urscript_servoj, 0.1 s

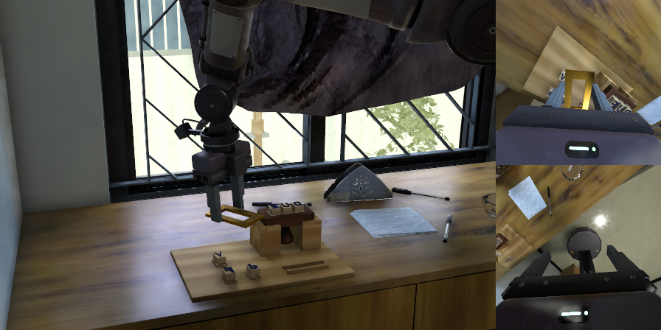R joints 131 2 -103 84 -84 42 169, 441 52 388, 0 0 -100, 0 -100 0, 110. L joints 21 105 -54 88 -54 18 -32, 313 615 107, 7 -6 -100, 89 -44 9, 51. Torso joints 811. Base. Camera -669 329 491, 93 23 -28, 24 -97 -1
servoj([2.2797, 0.0296, -1.8000, 1.4590, -1.4613, 0.7250, 2.9545]) # right
rq_move(0) # right
servoj([0.3604, 1.8249, -0.9432, 1.5399, -0.9353, 0.3166, -0.5604]) # left
rq_move(137) # left
set_torso([0.811])
set_base([0.000, 0.000, 0.0000])

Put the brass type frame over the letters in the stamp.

servoj([0.4822, 1.8622, -0.9923, 1.6995, -0.8971, 0.2484, -0.0342]) # left
rq_move(160) # left
